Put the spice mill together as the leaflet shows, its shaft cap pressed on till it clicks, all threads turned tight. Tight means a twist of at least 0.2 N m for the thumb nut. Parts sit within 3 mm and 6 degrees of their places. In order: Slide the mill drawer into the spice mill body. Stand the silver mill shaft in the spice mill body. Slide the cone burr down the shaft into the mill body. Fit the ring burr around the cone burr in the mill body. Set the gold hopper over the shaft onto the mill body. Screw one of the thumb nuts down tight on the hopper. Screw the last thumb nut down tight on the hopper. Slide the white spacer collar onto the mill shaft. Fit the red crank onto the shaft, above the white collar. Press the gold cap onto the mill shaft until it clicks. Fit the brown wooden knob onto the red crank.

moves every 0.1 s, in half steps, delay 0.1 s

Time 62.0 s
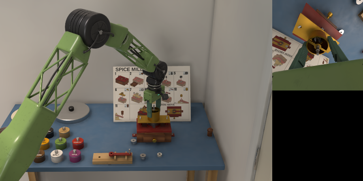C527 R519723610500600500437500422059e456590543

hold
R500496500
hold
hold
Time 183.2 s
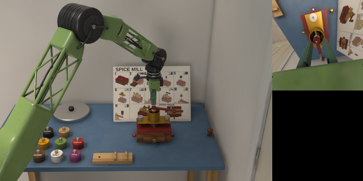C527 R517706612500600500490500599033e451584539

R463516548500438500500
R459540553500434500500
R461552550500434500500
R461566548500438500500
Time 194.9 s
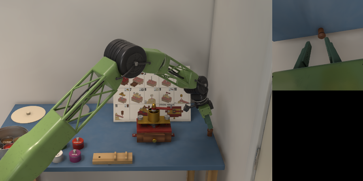C527 R590738607535594501493502600043e488619544

R509516509504508498500
hold
hold
hold
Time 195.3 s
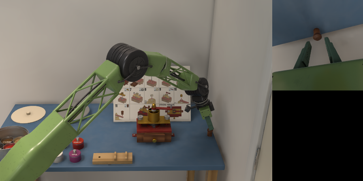C527 R592741609537593501499500600043e490624547

hold
R502516502500500498500
R502532502
R502542502
R500538500
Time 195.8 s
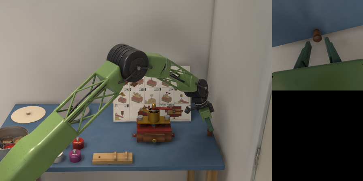C527 R592744610537593501499500600043e490626548

R500532500
R500522500
R500510500
hold
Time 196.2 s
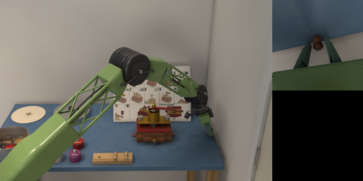C527 R592751610537593501499500600043e492629549

hold
hold
R500500500500500500460
R500500500500500500460
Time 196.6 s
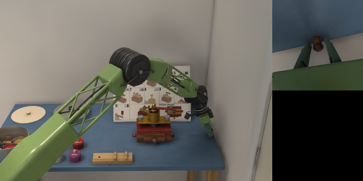C527 R592751610537593501499500600043e492630549

R500500500500500500460
R500500500500500500465
hold
hold
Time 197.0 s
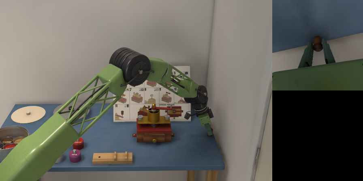C527 R592751610537593501499500600027e492630549

hold
hold
R482488498
R461478496
R445480496
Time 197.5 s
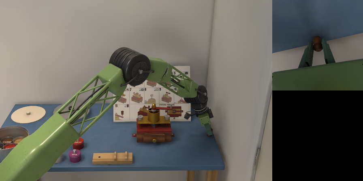C527 R591751609537593501499500600027e491629549

R445500496
R464516498
R484518500
R496516500
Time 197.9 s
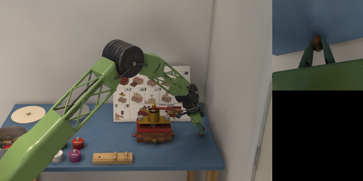C527 R581749609538593501499499600027e486621549

hold
R500500500
hold
hold
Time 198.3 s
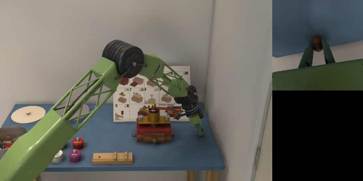C527 R580751609537593501499500600027e486622550

hold
R500500500500500500511
hold
hold
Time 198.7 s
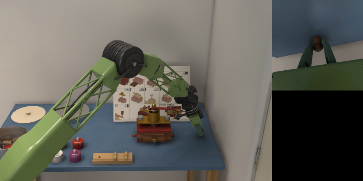C527 R580751609537593501499500600035e486622549

hold
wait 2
R500502500499502508505
R500502500500502516500
R498502500500500522500
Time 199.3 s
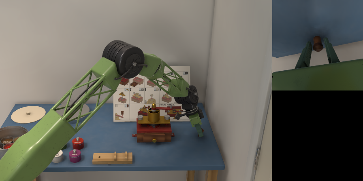C527 R580751609534594500500500600042e487624549

R496498500501500524500
R496500500501500524500
R498502500500500522500
R498500500500500522500
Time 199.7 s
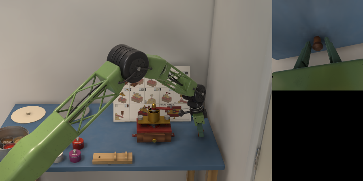C527 R580751609520598500500500600043e491627548

R496500500500498522500
R496500500500500520500
R498500500500500516500
R500500500499500510500
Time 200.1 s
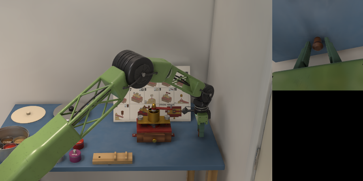C527 R579751609503600500500500600043e496634548

hold
hold
hold
R500500500500500500460
R500500500500500500460
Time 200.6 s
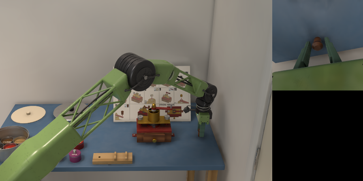C527 R579751609500600500500500600043e497635548

R500500500500500500460
R500500500500500500466
hold
hold
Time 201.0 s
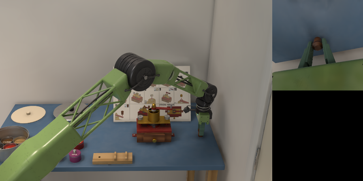C527 R579751609500600500500500600027e497635548

hold
hold
R500470500
R498436500
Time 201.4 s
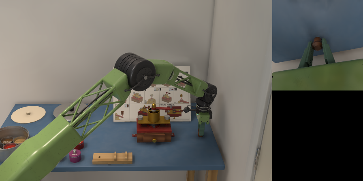C527 R579751609500600500500500600027e497635548

R494404499
R488394499500496500500
R474390501500494502500
R458390502500490502500
